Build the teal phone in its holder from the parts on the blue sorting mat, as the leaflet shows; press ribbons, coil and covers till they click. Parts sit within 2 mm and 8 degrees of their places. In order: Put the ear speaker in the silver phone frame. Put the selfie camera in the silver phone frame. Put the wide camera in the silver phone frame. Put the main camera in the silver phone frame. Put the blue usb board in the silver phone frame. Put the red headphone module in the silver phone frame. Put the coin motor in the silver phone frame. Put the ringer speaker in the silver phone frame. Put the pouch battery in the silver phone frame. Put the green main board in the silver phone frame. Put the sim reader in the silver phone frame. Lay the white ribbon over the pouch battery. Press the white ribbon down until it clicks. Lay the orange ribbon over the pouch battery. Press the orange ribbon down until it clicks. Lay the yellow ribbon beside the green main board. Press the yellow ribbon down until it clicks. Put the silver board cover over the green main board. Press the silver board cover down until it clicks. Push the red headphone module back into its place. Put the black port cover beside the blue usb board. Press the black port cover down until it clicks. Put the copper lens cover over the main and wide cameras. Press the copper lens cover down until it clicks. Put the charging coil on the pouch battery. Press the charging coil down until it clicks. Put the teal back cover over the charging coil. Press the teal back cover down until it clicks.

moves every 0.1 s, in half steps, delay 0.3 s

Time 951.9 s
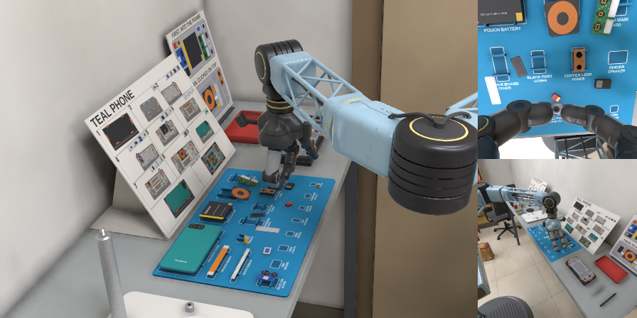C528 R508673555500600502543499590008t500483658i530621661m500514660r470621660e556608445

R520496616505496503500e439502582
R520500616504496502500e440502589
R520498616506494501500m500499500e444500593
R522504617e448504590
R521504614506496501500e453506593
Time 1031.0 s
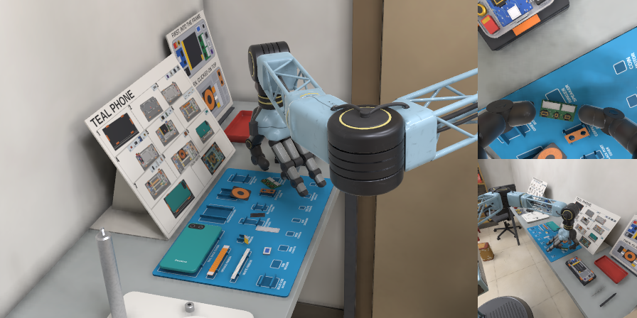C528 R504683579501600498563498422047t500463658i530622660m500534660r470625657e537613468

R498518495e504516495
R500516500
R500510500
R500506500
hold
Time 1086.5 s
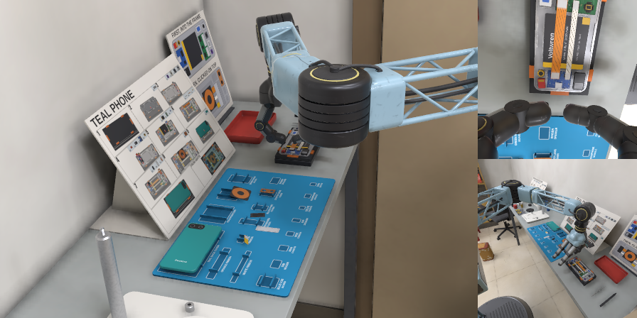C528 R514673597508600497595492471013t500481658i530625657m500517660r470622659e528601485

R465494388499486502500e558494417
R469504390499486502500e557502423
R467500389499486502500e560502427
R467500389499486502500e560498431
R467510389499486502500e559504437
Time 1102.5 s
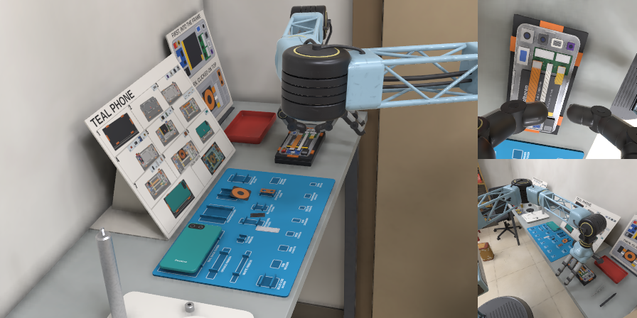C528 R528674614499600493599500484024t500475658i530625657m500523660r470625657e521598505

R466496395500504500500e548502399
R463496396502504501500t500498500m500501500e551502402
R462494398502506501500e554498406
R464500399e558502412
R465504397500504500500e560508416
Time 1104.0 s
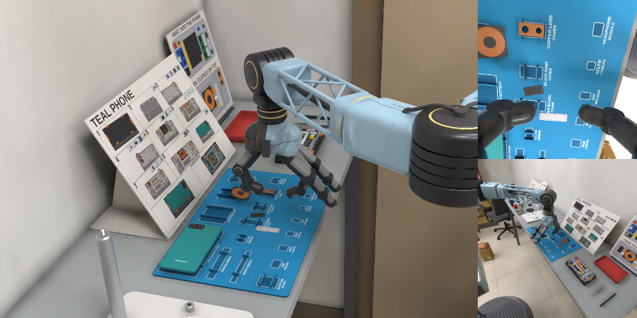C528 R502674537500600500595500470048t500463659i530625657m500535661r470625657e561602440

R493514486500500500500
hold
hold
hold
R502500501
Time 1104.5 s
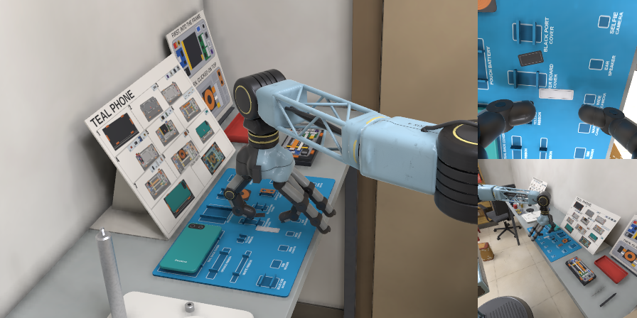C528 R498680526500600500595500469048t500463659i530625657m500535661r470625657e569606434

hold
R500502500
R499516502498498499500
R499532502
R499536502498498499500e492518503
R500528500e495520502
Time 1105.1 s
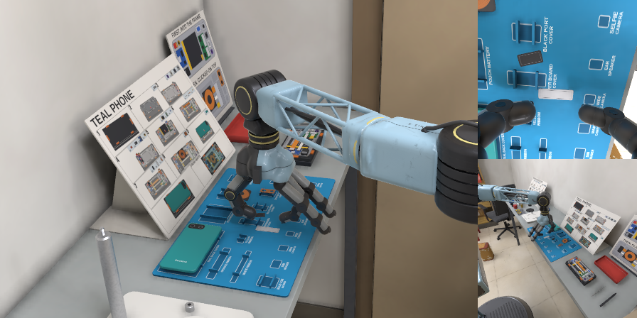C528 R498681526500600500595500469048t500463659i530625657m500535661r470625657e569606434

R502516501
R502510501
R500506500
R500506500
Rt500501499m500499500
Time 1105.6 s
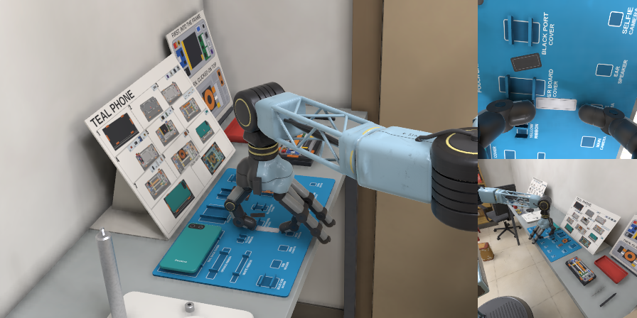C528 R498687526501600499595499470048t500463659i530625657m500535661r470625657e567609435

Rt500505499m500495500
hold
hold
Rt500501500m500500501
Rt500503500i500498501m500497500r500498502
Rt500505499i500493506m500494499r500495504
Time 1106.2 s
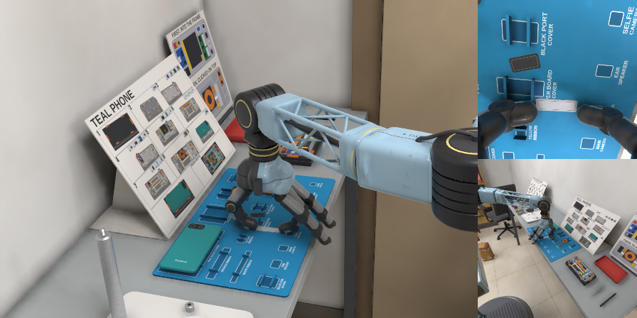C528 R498688526501600499595499470042t500466658i530625657m500532659r470625657e568609435

Rt500506498i500493506m500492497r500493506
Ri500492506r500492506
Ri500492506m500492498r500492506
Ri500492506r500492506
Ri500492505r500492505
Ri500492505r500492505
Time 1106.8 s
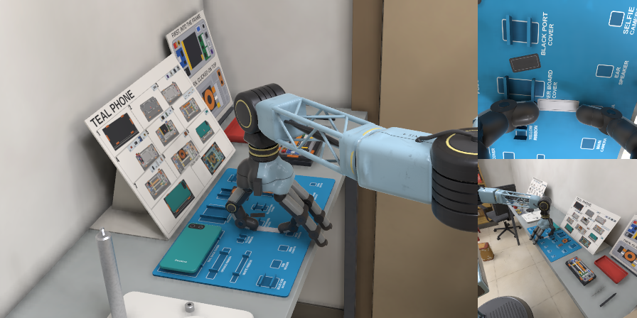C528 R498688526501600499595499470041t500467658i530616664m500532659r470617663e568609435

Ri500492505r500492505
Rt500505498i500492505m500494498r500492505
R497502501t500504499i500492505m500495499r500492505
R497496501499500502500i500492505r500492505
R497486501t500503499i500492505m500496499
R500474509i500494503r500495503
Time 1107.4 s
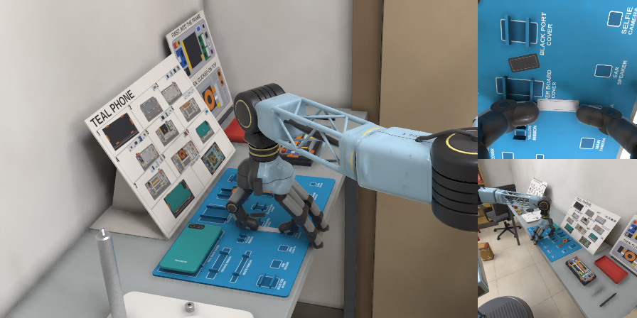C528 R498688526501600499595498470041t500467658i530610668m500532660r470608669e567609435

R506462525t500502499i500498501r500499500e493482505
R515454547i500503498m500497499r500504497e478480518
R521456572i500505497r500506497e464480529
R527462593500502500500i500505497r500505497e452478539
R529474601i500505497r500504498e446486547
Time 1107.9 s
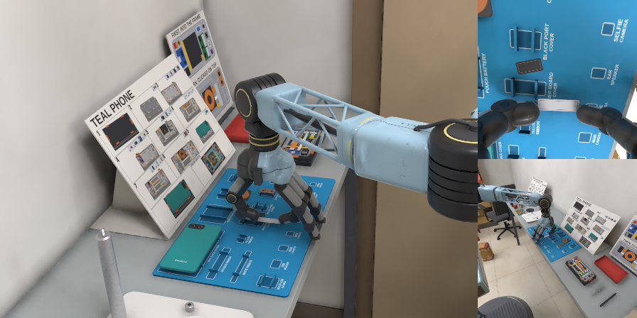C528 R499682529500600498595499470041t500467658i530604672m500532660r470603672e566606436

R530478603503502499500r500503498e444490553
R531482606i500503498e441492558
R532486609e438494564
R533492607r500501499e440496571
R531492606r500501499e441498572
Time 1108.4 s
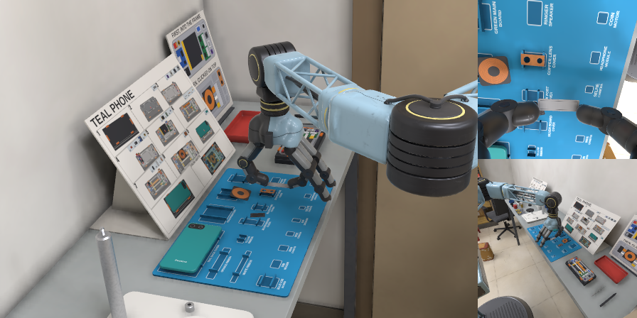C528 R506674552500600499595499469041t500467658i530610668m500532660r470611668e555601446

R531496606e442500579
R530494608503502499500e443498581
R533502607e445500587
R531500606e449500589
R531506606e452502595
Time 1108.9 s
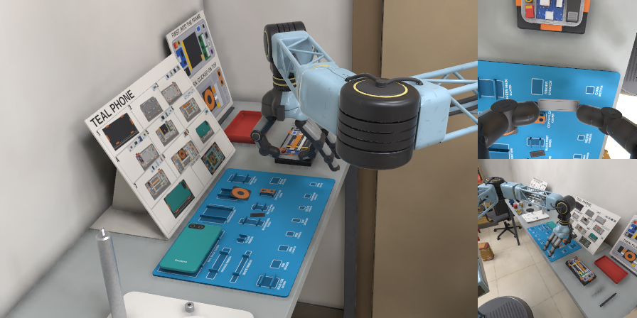C528 R513672579500600499595500469041t500467658i530612667m500532660r470612667e540600464

R530508608502502501500e456504596
R531506606e460506598
R530512603e464508598
R529520596e469518592
R523526577
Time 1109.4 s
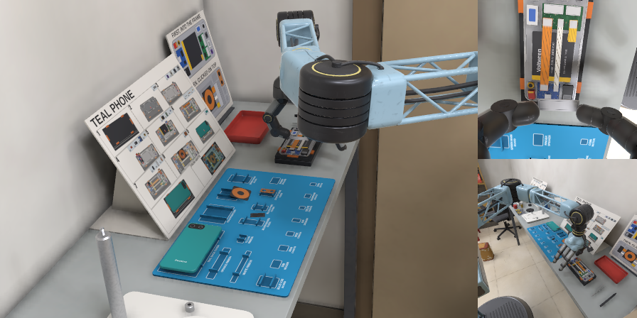C528 R521673606500600499595500468041t500467658i530612667m500532660r470612666e527600488

R517528552
R509522527
hold
R499502502
hold
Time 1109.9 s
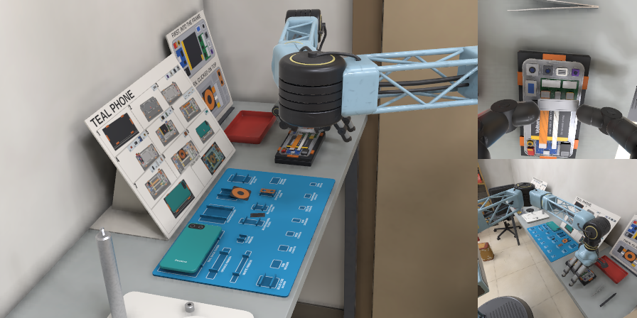C528 R527678625500600499595500468041t500467658i530612667m500532660r470612666e520602509

hold
R500506500500502500500t500501500i500501499r500501500
R500510500498502499500i500502499r500502499
R500512500498502499500i500503498m500498499r500502498
R502508501i500503498r500502498
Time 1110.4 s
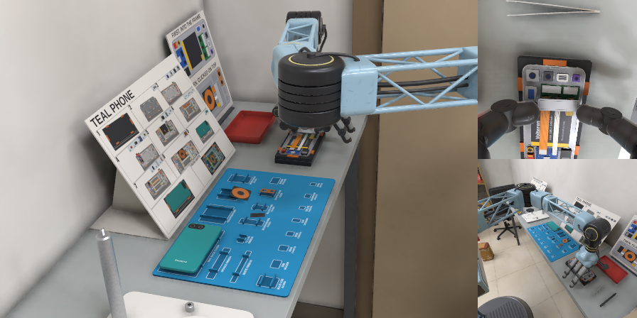C528 R527679626500600500595500468041t500467658i530612667m500532660r470612666e520603510

R503506499i500503498r500503498e499508502
Rt500501500m500499500e499508502
R500502500i500499500r500499501
Rt500499500i500498502m500501500r500497502
Rt500498500i500499500r500499501
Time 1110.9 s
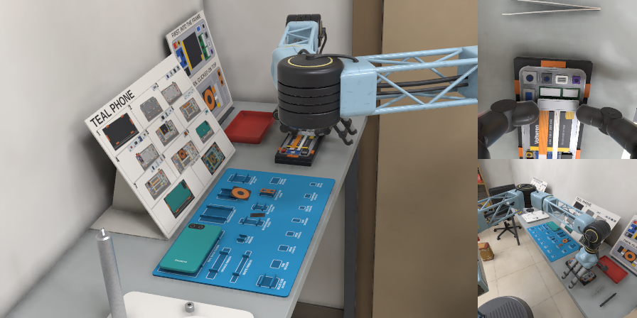C528 R527681626500600499594500467041t500467658i530616664m500532660r470616664e520604511

Rt500496500i500501499m500503500r500501499
Ri500503498r500503498
Ri500506495r500506495
Ri500506495r500507494
Ri500504496r500506495
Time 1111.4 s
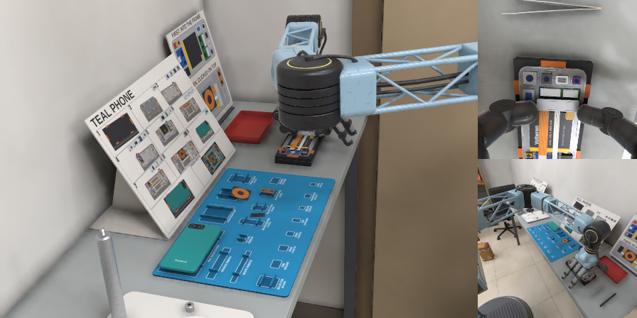C528 R527681626500600499594500467045t500465658i530615664m500533660r470615664e519605511

R500496500i500505496
R500492500r500502498
R500486500i500505496r500501499
R500484500i500504496
R500488500
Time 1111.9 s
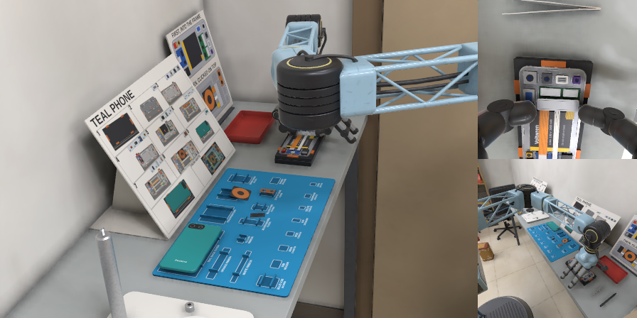C528 R527681626500600499594500467047t500464658i530620661m500534660r470624658e519604511

R500494500
hold
hold
hold
R525502494496500494500
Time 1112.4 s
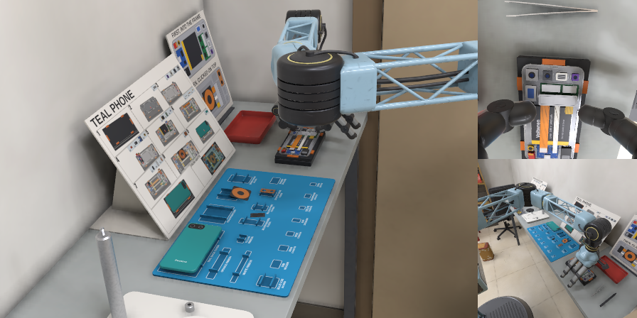C528 R527678626500600499594500467047t500464658i530624657m500534660r470625657e520602510

R547504489493500488500e498506508
R549504490493500486500
R534502494496500489500
R517504497496500494500
R507508499
R502514501
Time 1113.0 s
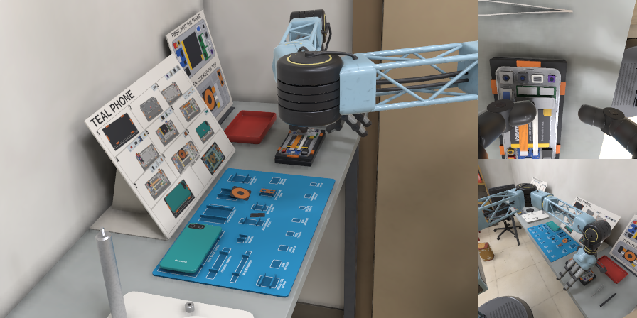C528 R535679624507600496594492467047t500464658i530625657m500534660r470625657e519603511

R500516500e501516498
R500514500
hold
hold
R503508499
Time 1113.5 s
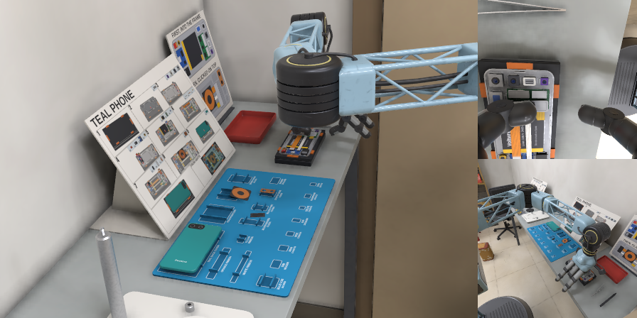C528 R536681624508600495594491467046t500464656i530625657m500534660r470625657e519604512

Rt500498503
R503504499
R503496499t500498504
R498490499
R493486501500500500500
R475486506504500506500e502492496
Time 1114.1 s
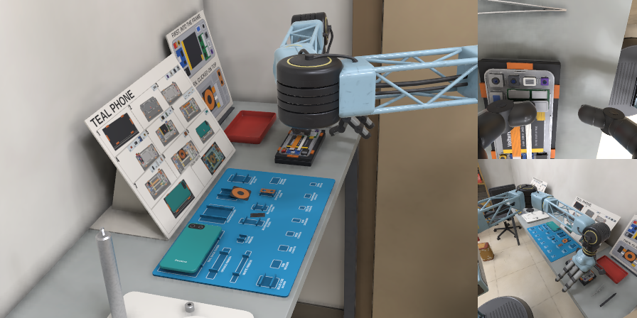C528 R536681624508600495594491467047t500464657i530625657m500534660r470625657e519604512

R450486512507500514500t500501499e502490492
R447490513507500514500t500501498e502492492
R468492507505500509500
R492500503
hold
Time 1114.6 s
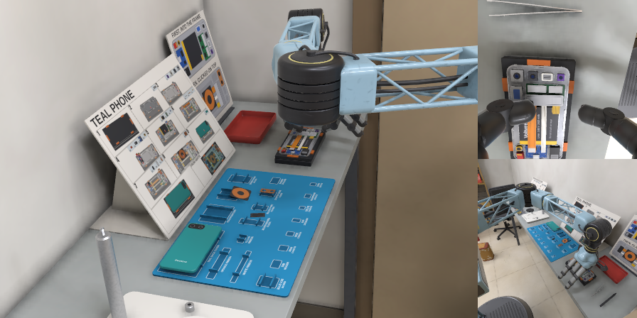C528 R530677625502600498594497467048t500463659i530625657m500534660r470625657e520603511

hold
R499494497t500501500m500498500
R495486491500498500500t500504500m500495500
R485482480500496500500t500507500m500492500
R475484468500496500500t500510500m500490500e508494464
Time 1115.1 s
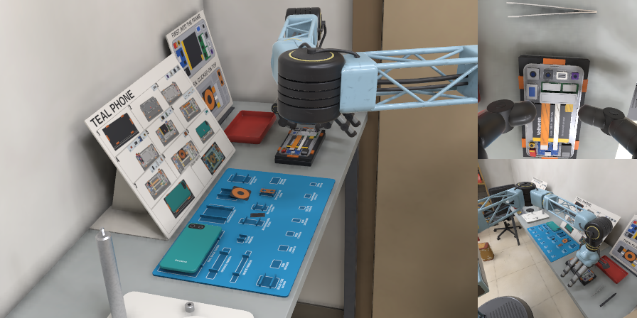C528 R527677626500600499594500467047t500464658i530625657m500534660r470625657e520601511

R463490456502494501500t500511500m500489500e512500452
R459494447502492501500t500511500m500490500e515502445
R454500443500492500500t500508500m500495500e516502443
R456508444500492500500t500496500i500500501m500499500e516506448
R461514452500494500500t500496499i500498502m500499499r500498502e514508456
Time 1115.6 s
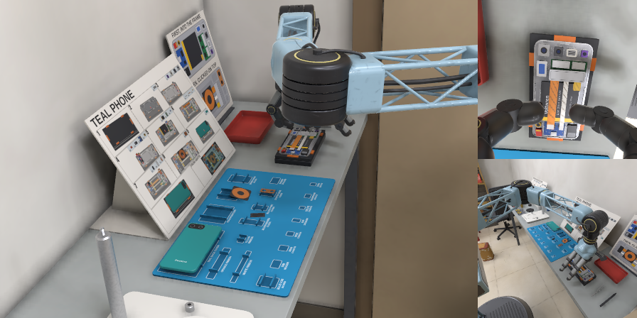C528 R521673619500600500595500470024t500475658i530625657m500522660r470625657e521600504

R470520461500494500500t500499499i500499500m500498500r500501500e512510466
R480520477500496500500t500505499e508512479
R490516489t500502500i500502498m500499500r500499500
R497512496t500501500i500503497r500498502
Rt500502500i500505495r500501499
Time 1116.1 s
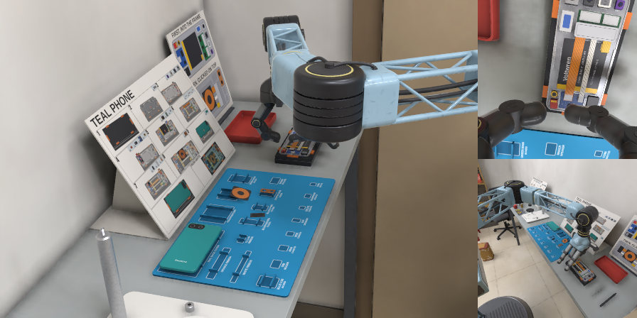C528 R512676607500600500597500476018t500476658i530621660m500518660r470625657e525601492

R500500500t500501500i500504496m500499500r500503498
Ri500504496r500501499
Rt500501500i500506495m500500501r500502498
Ri500505495m500499500r500500499
R502502501497500501500t500502500i500504497m500501500r500501499
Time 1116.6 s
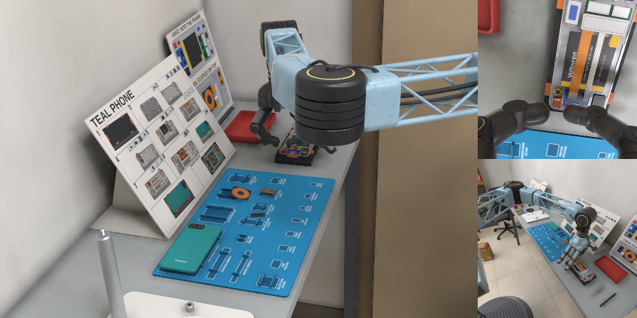C528 R511678606500600500597500476014t500479658i530619662m500517660r470623659e526602490

R504508502496500500500i500504496r500501499
R502514501
R500516500i500503497
R500514500i500501499
R502508501
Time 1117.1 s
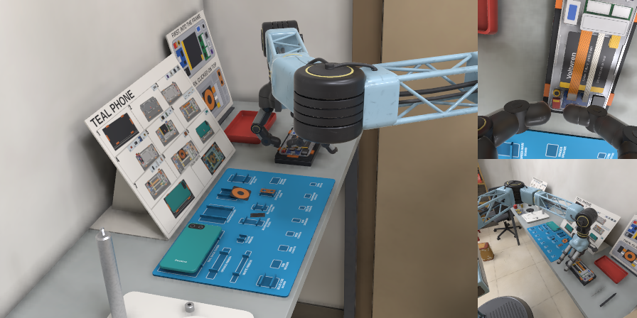C528 R512679606500600498597500476013t500480658i530623659m500517660r470624657e525602492

R500504500
R500502500
Rt500502500m500499500
Rt500505500m500496500
Rm500496501
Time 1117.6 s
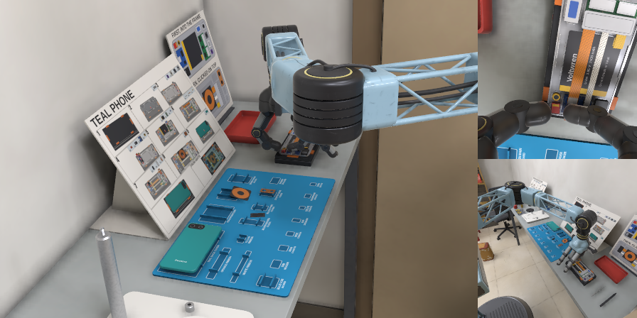C528 R512682606500600498597500476013t500481658i530625657m500517660r470624657e525603492

Rt500504500m500496501
Rt500504500m500496501
Rt500504500m500495500
Rt500504500m500495500
Rt500500499i500498502m500498499r500498502
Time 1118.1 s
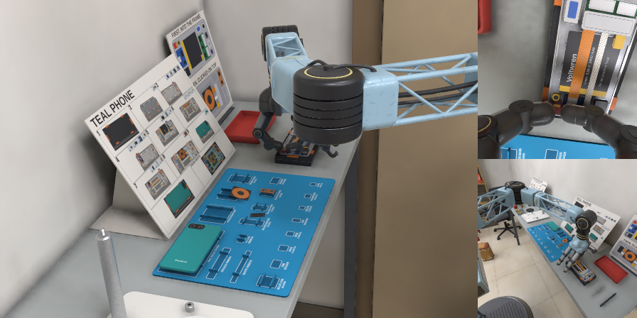C528 R512682606500600498597500476004t500486658i530625657m500513660r470624657e525603492

Rt500500498i500494505r500495505
Ri500493506r500493506
Rt500502498i500493506m500497499
Ri500494504
Rt500502499i500496503r500497502
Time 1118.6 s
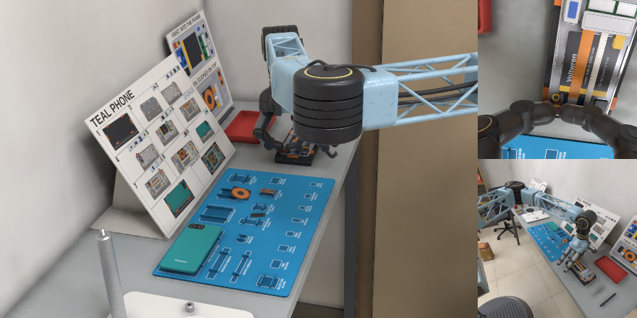C528 R512682606500600498597500476003t500486658i530621660m500512660r470622660e525603492

Ri500497502r500497502
Rr500497502
R500500500
R500498500
R498494499e500502500
R498494499502502496500e500510496
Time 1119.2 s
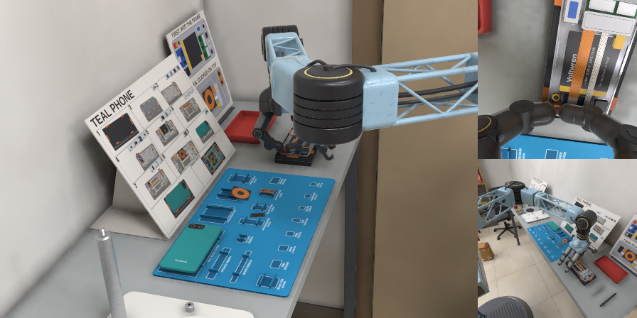C528 R512682606500600498597500476003t500486658i530614666m500512660r470614665e525603492

R497496501505506489500e501518494
R497498501506510483500
R496500500507512481500
R496498500505510485500
hold
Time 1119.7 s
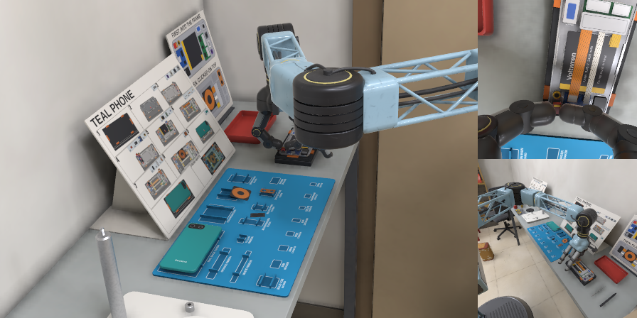C528 R511680606505600500596495474003t500486658i530614666m500512660r470614665e525604491

R501500503501502498500
hold
hold
R502502501
R503504499500502500500
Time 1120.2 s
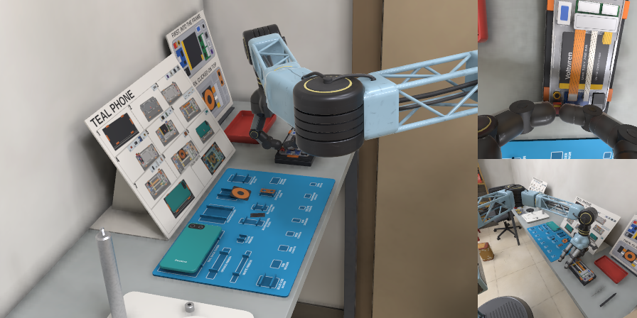C528 R511680606513599502594488468003t500486658i530614666m500512660r470614665e525607491

R503508499
R502508501
R502506501
R500502500
R498502499
R496502498
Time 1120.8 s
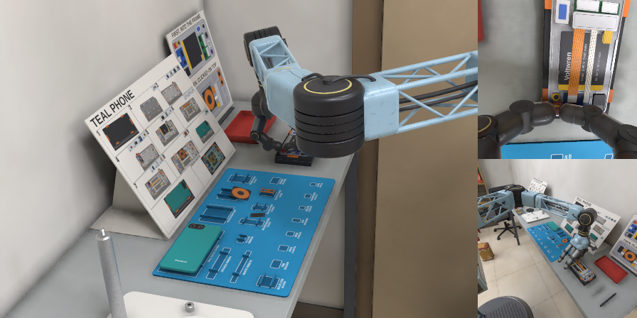C528 R511682606513599502594488467003t500486658i530614666m500512660r470614665e525608491

R495502497
R495500497499500502500
R498500499496500513500
R504500502493500523500e497474507
R505500503494500522500t500501500m500495498r500499501
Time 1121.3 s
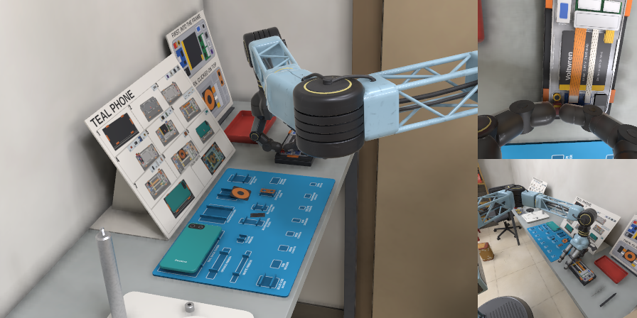C528 R511682606513599502594488467003t500486658i530614666m500512660r470614665e525608491

R505500503497500512500m500497498
Rt500501500m500499500r500499500
Rt500500499m500501500r500500499
Rm500502500r500501499
Rt500499499
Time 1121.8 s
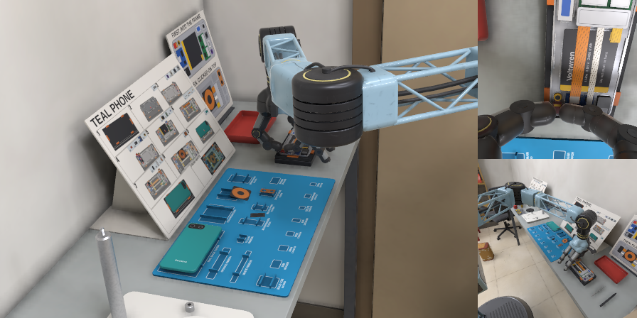C528 R511682606500600499595499467003t500486658i530614666m500512660r470613666e525603492

Rt500498500m500502500
Rt500496500m500504500
Rm500505500
Rm500505501
Rm500505501
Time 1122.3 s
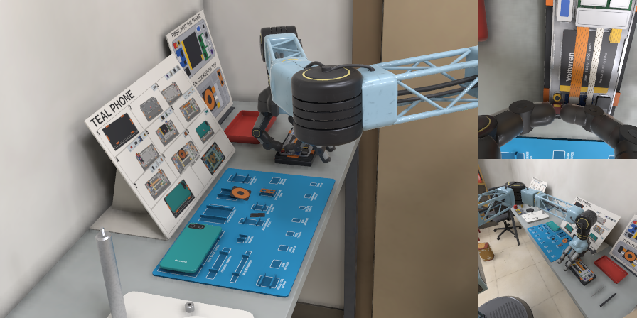C528 R511682606500600498594499467005t500485657i530614666m500513660r470614665e525603492

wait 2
Rm500503502
Rm500502502
hold
Rm500502502
R501494498t500495501i500505496m500506502r500505497
R500478496t500492501i500508494m500511502r500508494
R495464478500498500500t500489501i500509493m500514501r500507494e508480479
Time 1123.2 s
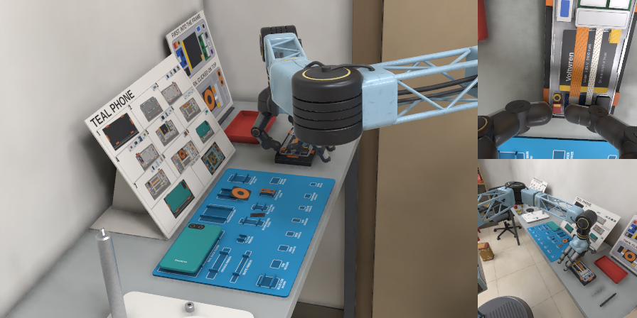C528 R511682606500600498594499467013t500482657i530614666m500518660r470614665e525603492

R485456448500494500500i500506495m500506499r500504496e521478452
R477460418500492500500t500495500i500504497m500501499r500503497e534480425
R472474400500490500500m500498499r500506494e544488412
R470478392500490500500m500498499e548488408
R470488390500490500500e551494411
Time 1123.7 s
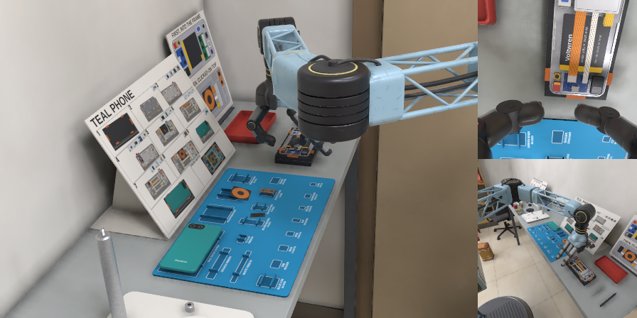C528 R509675599500600498595499470034t500472658i530623659m500530661r470618663e527599488

R470494390500492500500e554494415
R472506391500490500500e556504420
R470506390500490500500e556504425
R468508391500490500500e556504429
R470520395500490500500e554508437
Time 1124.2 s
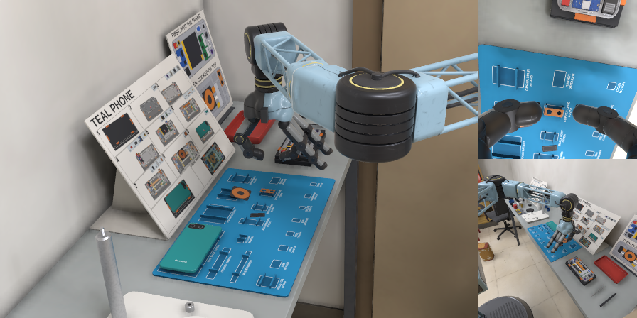C528 R502672572500600499597500477034t500470658i530625657m500528660r470619662e539597465

R473532403499490502500e551518445
R479532423499492502500e540518457
R488532452e525516475
R493530477e511516490
R497514492
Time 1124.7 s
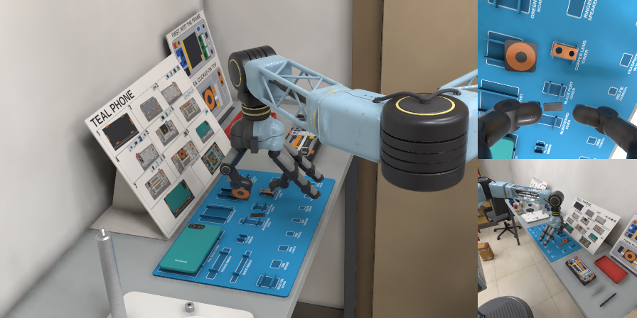C528 R495676546500600500599500486034t500470658i530624657m500528660r470619662e553600448

hold
hold
hold
hold
hold
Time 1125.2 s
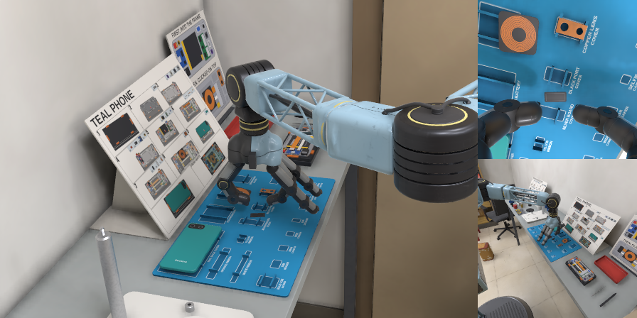C528 R494680542500600500599500487034t500470658i530624657m500528660r470619662e556603444

R499498502
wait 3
R500518500498498499500
R500534500
R499538502498498499500e493520505
R500526500e496518503
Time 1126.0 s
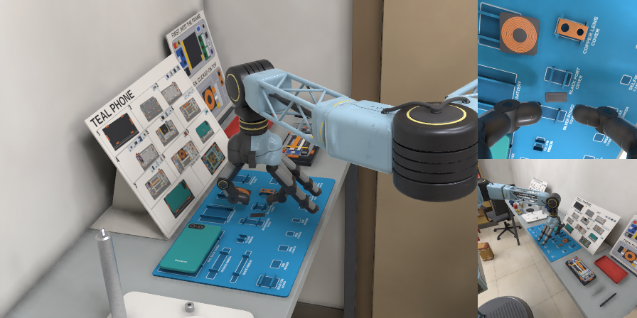C528 R493680542500600500599500487034t500470658i530624657m500528660r470619662e556603444

R500516500e499514502
R500510500
R500506500
Rr500506494
R501504498r500507494
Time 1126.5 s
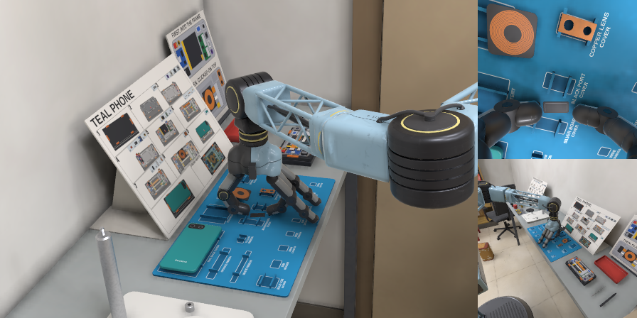C528 R493687542501600499599499488034t500470658i530624657m500528660r470619662e555606445

Rt500501500m500499500r500506494
Rt500505500m500495500r500504496
hold
hold
Rt500503500m500496500
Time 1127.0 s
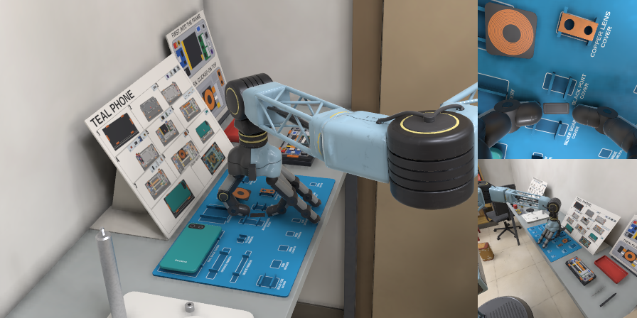C528 R493688542501600499599499488033t500471658i530624657m500527660r470623658e555606445

hold
Rt500499500m500500501
R502504501t500500499m500498499r500499501
Rt500502499i500496503m500495498r500495505
Rt500503498i500493506m500493497r500493506
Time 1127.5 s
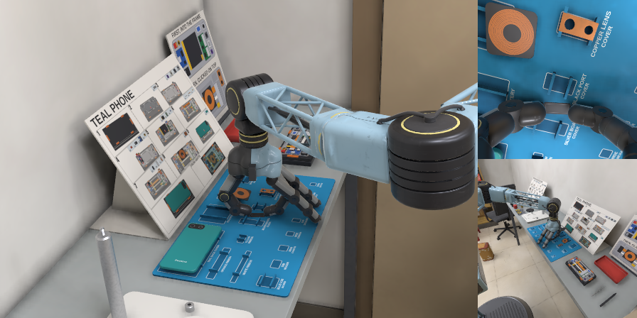C528 R493688542500600499599500488024t500475658i530624657m500522660r470625657e555606445

Ri500493506r500493506
Rt500505498i500492506r500492506
Ri500492506m500493498r500492506
Ri500492506
Ri500492506r500492506
